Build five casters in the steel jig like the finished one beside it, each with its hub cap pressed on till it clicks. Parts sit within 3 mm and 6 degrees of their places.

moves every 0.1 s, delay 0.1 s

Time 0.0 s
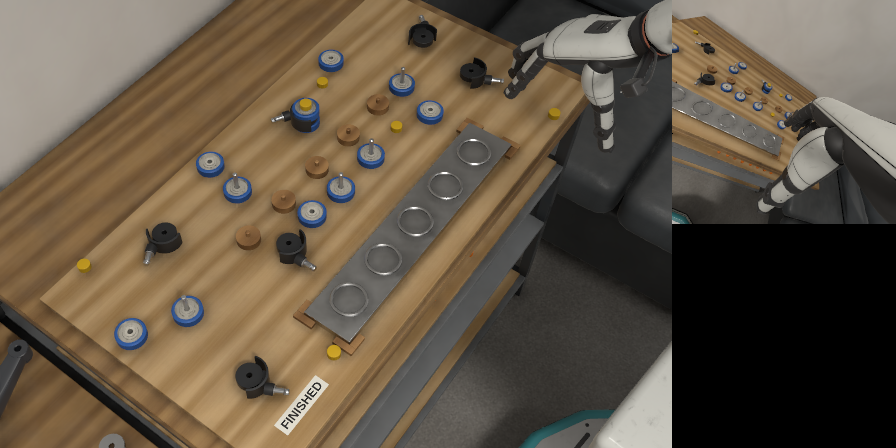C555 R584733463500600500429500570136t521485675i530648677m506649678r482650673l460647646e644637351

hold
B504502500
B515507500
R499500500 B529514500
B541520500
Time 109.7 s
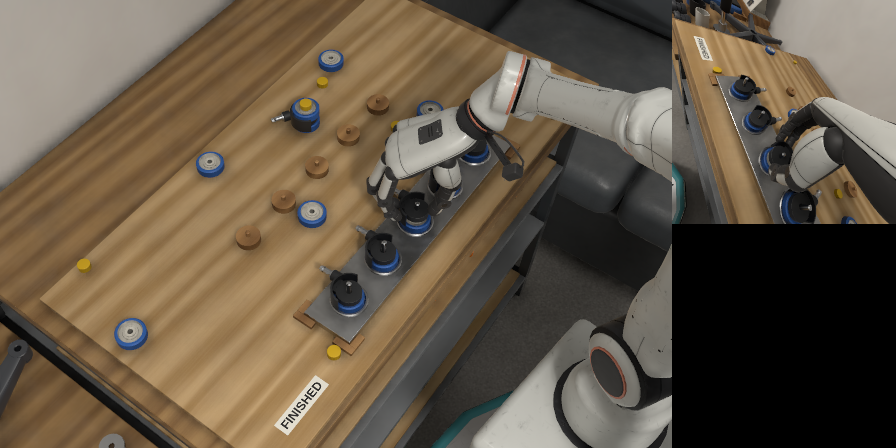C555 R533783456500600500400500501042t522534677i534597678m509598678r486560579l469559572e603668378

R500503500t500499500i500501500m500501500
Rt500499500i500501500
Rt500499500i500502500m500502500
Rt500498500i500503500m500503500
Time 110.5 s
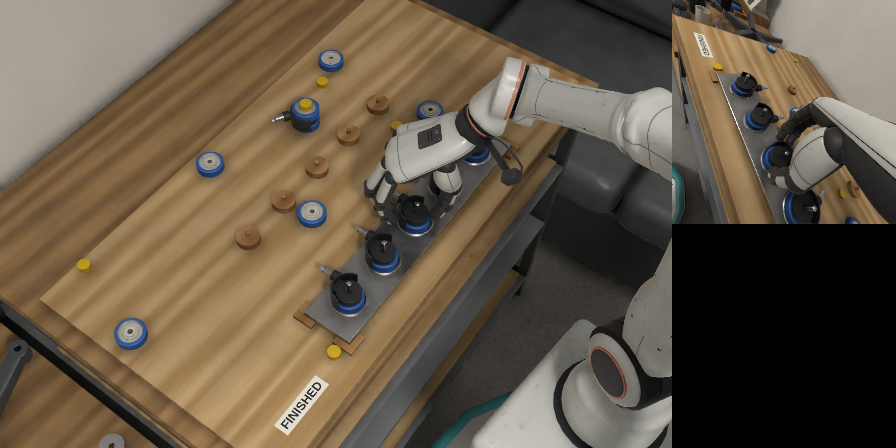C555 R533783456500600500400500501061t522525677i534607678m509608678r486557584l469557576e602668379

Rr500500504l501497505
R501498500t500501500i500499500m500499500r500500503l501498504
R501493500r500500503
R500486503500501501500r500500503l501500502
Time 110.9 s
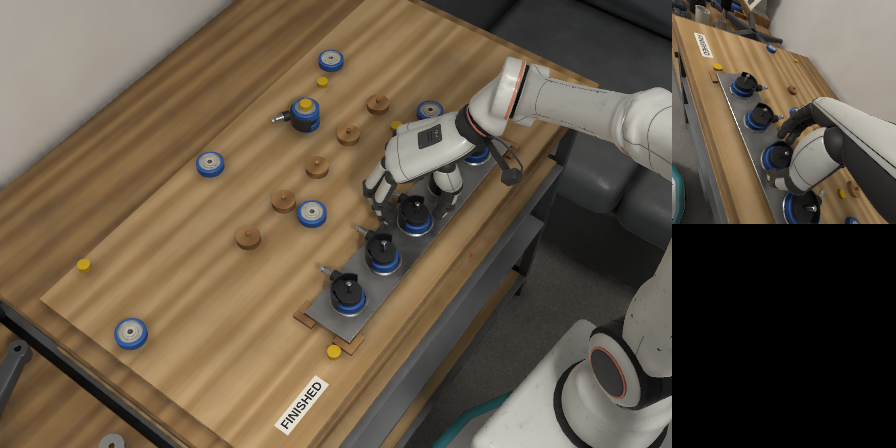C555 R533783456500600500400500501061t522525677i534607678m509608678r486557589l470554581e603668378

R496480511500503500500r500500503l500501502
R492479522500505500500r500500503
R487487539500509500500l500501502
R483496552500512500500
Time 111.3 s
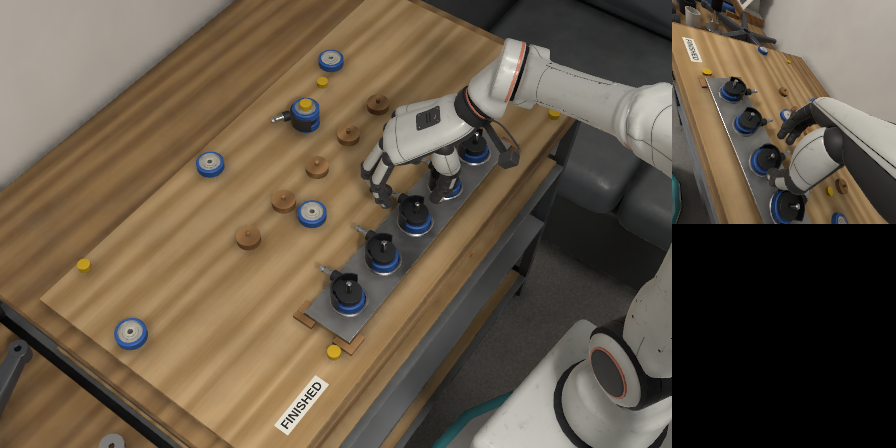C555 R530775463500600500400500507060t522526677i534607678m509607678r486557593l470555584e601668382

R480501558500512500500
R480502558501512500500
R481502558502513501500
R480501558502514501500
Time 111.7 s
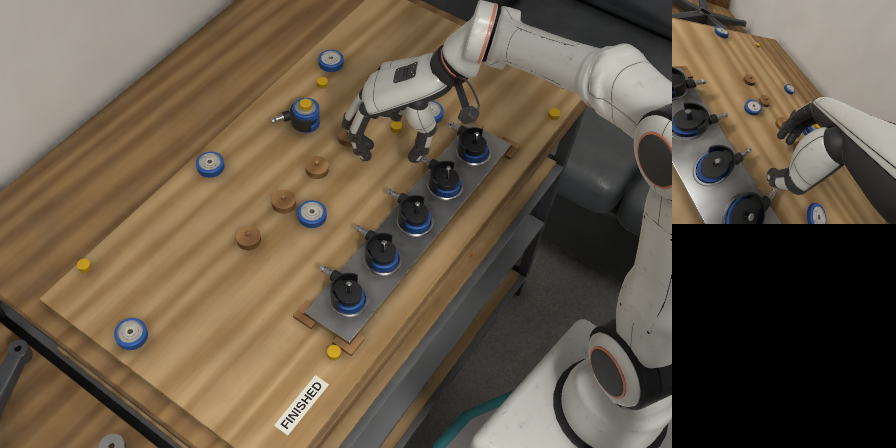C555 R521775492500600499404501528060t522526677i534607678m509607678r486557594l470555585e593672400

R480502558502513501500
R480502557502513501500
R480502559502513501500
R480501558502513501500
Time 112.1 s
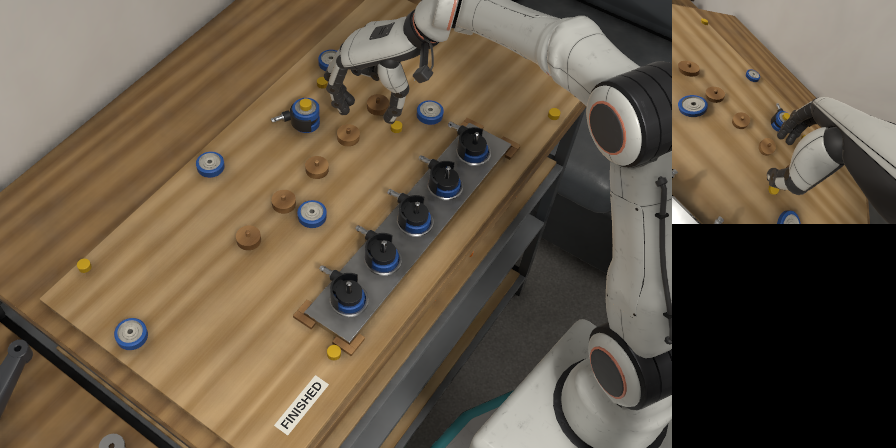C555 R513776514500600498410501544060t522526677i534607678m509607678r486557594l470555585e585681418

R480501558503513501500
R481501556503513501500
R483501550502511500500
R485501545502510500500
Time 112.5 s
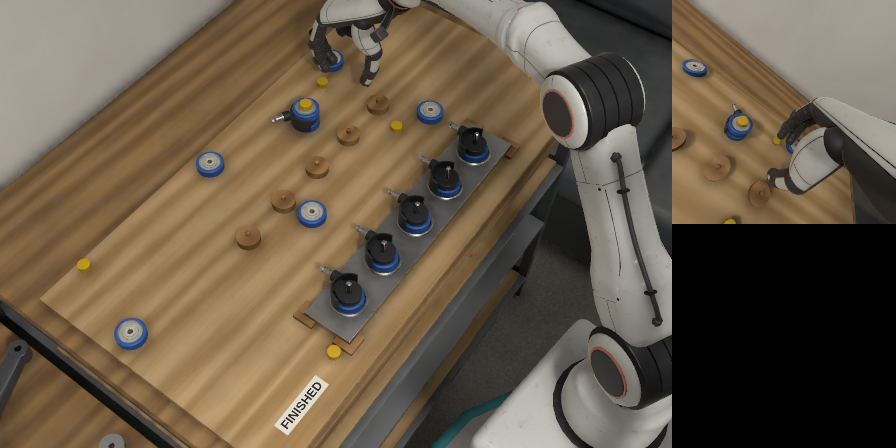C555 R504778542501600498421502562060t522526677i534607678m509607678r486557594l470555585e576696434

R488501536503508501500
R491500527503506501500
R494499518502504501500
R496499510502503501500
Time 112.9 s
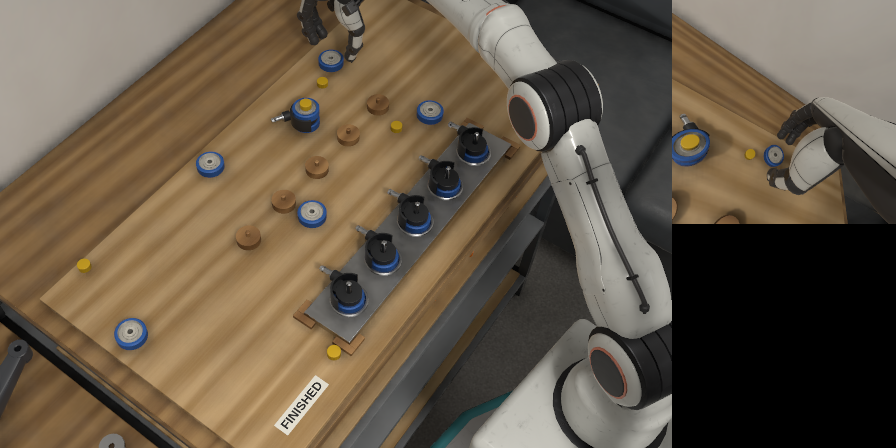C555 R500778554500600499428501569060t522526677i534607678m509607678r486557594l470555585e572708443

hold
R499498500501500500500
R500499499
hold
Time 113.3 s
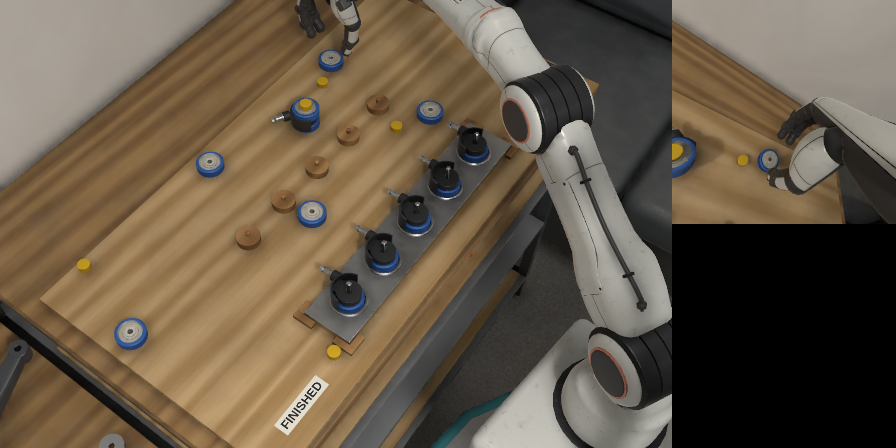C555 R499778556500600500428500570060t522526677i534607678m509607678r486557594l470555585e571709443

R501501499
R501504499
R501510499
R500516499
